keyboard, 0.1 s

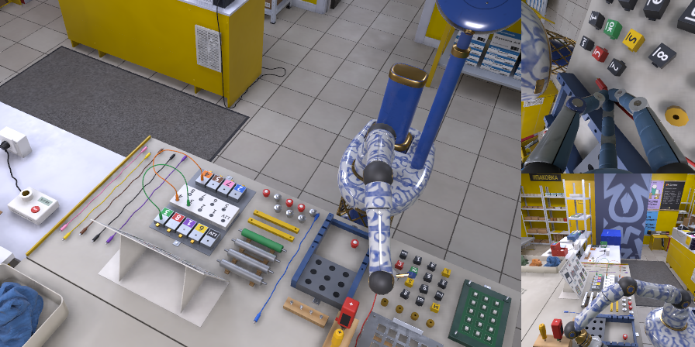R 492 1484 946, 31 74 59, -35 67 -66, 0, tips 0 -6 148, 7 3 149, -5 4 149. Base. Camera 2382, 3 72 69, 100 -4 0

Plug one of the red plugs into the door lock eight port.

> d1 r11 w2 z11
